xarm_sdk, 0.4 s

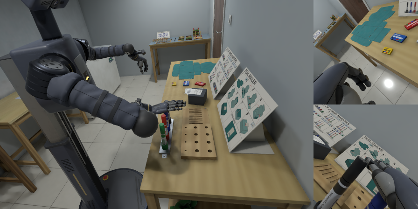R 490 -10 102, 56 -2 -83, 83 -3 56, 30, tips 56 104 75, 27 144 97, 5 153 102, -17 145 97, -40 123 85. L 411 460 225, 0 0 -100, -65 -76 0, 28, tips 15 -25 124, 23 -68 126, 6 -68 125, -10 -40 66, -22 -39 60. Base. Camera 330 -768 657, 9 85 -52, 97 -19 -13
right.set_servo_cartesian([489.5, -10.4, 102.1, 145.7, 0.1, 88.1])
right.set_gripper_position(264)
right.move_thumb(55.9, 103.7, 74.6)
right.move_index(26.7, 143.9, 96.5)
right.move_middle(4.7, 153.2, 101.5)
right.move_ring(-17.3, 144.8, 97.3)
right.move_little(-40.0, 122.8, 85.4)
left.set_servo_cartesian([410.5, 459.6, 225.4, -179.8, 0.2, -40.2])
left.set_gripper_position(246)
left.move_thumb(15.1, -25.3, 124.3)
left.move_index(23.4, -67.9, 125.6)
left.move_middle(6.3, -68.3, 125.2)
left.move_ring(-10.0, -40.3, 65.8)
left.move_little(-21.6, -38.7, 59.7)
base.move(0.0, 0.0, 0.0)

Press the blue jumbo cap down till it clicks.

right.set_servo_cartesian([488.4, -10.6, 85.0, 145.9, 0.1, 88.1])
right.set_gripper_position(262)
right.move_thumb(55.8, 104.2, 74.8)
right.move_index(26.6, 143.7, 97.1)
right.move_middle(4.8, 153.2, 101.5)
right.move_ring(-17.3, 144.9, 97.2)
right.move_little(-40.0, 122.2, 86.0)
left.set_servo_cartesian([411.0, 459.9, 224.8, -179.9, 0.2, -40.2])
left.set_gripper_position(242)
left.move_thumb(15.3, -25.0, 124.4)
left.move_index(23.3, -67.8, 125.6)
left.move_middle(6.3, -67.7, 125.1)
left.move_ring(-10.1, -40.2, 65.6)
left.move_little(-21.4, -38.7, 59.8)
base.move(-0.1, 0.0, 0.0)
